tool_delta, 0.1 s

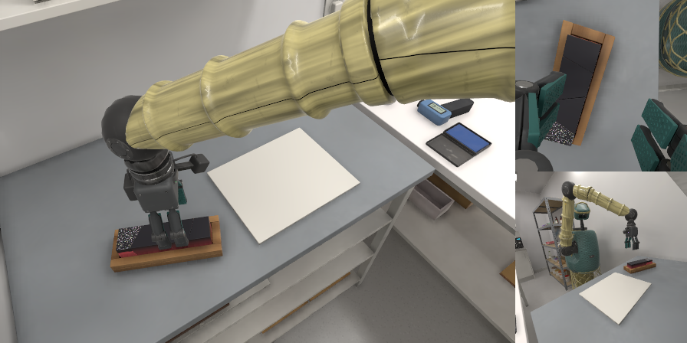R -169 533 334, -1 100 1, 16 1 -99, 80. Camera 1568, -2 76 64, 100 2 0

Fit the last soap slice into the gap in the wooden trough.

R504509490499500500500
